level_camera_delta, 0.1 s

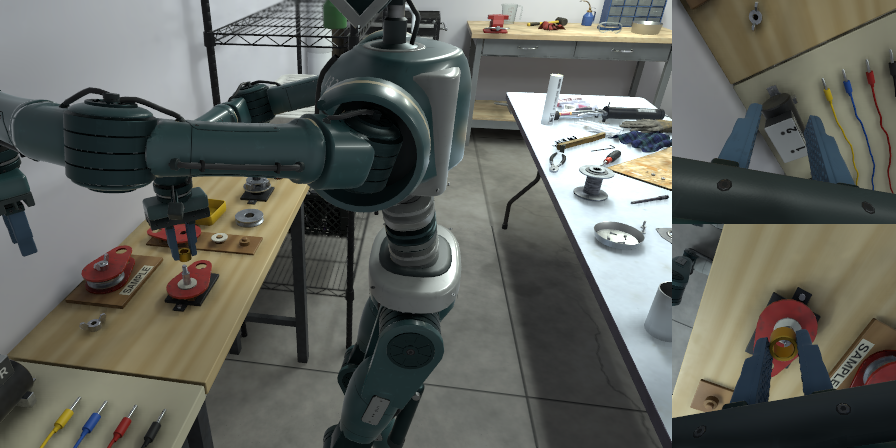R -302 541 845, -1 100 0, -86 -1 -51, 24. L -479 402 659, 0 100 0, 69 0 -73, 41. Base. Camera 669, 0 49 87, 100 0 0

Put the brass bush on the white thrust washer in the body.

R487515523500503500477 L500500500
